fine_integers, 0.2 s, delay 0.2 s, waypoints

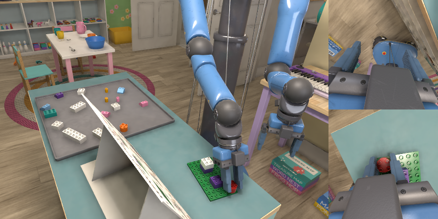R 665 100 829, 34 26 -91, 61 -79 0, 30. L 489 227 866, 0 0 -100, 0 -100 0, 94. Base. Camera 1198 21 1394, -82 -23 -53, -29 96 4
66496,10009,82897,-27810,-9505,-6229,2999,48944,22718,86641,-31410,0,-24,9400,0,0,0

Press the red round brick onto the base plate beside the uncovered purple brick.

66427,10019,82861,-27774,-9626,-6117,3896,49112,22782,86535,-31415,0,4,9400,35,23,0
